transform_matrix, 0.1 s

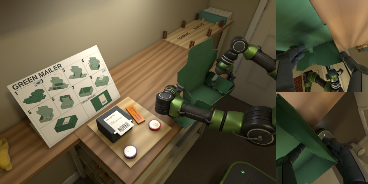R 494 -107 50, -24 -20 -95, -59 -75 30, 52, tips 0 -55 145, 12 9 146, -12 20 149. L 594 136 41, -26 -74 -62, 80 -52 29, 95, tips 0 58 145, 12 -52 148, -12 -55 147. Base. Camera 318 808 720, 49 -54 -68, -74 -68 1
right matrix: 0.774 -0.587 -0.237 0.494 -0.630 -0.751 -0.199 -0.107 -0.061 0.303 -0.951 0.050; gripper: 0.052; thumb: 0.000 -0.055 0.145; index: 0.012 0.009 0.146; middle: -0.012 0.020 0.149
left matrix: 0.535 0.803 -0.263 0.594 0.422 -0.523 -0.741 0.136 -0.732 0.285 -0.618 0.041; gripper: 0.095; thumb: 0.000 0.058 0.145; index: 0.012 -0.052 0.148; middle: -0.012 -0.055 0.147
base: 0.000 0.000 0.000

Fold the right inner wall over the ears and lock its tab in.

right matrix: 0.739 -0.625 -0.252 0.496 -0.672 -0.710 -0.209 -0.108 -0.048 0.324 -0.945 0.045; gripper: 0.037; thumb: 0.000 -0.047 0.146; index: 0.012 0.006 0.145; middle: -0.010 0.000 0.142
left matrix: 0.553 0.793 -0.256 0.594 0.413 -0.528 -0.742 0.136 -0.724 0.304 -0.620 0.035; gripper: 0.097; thumb: 0.000 0.056 0.146; index: 0.012 -0.060 0.147; middle: -0.012 -0.055 0.146
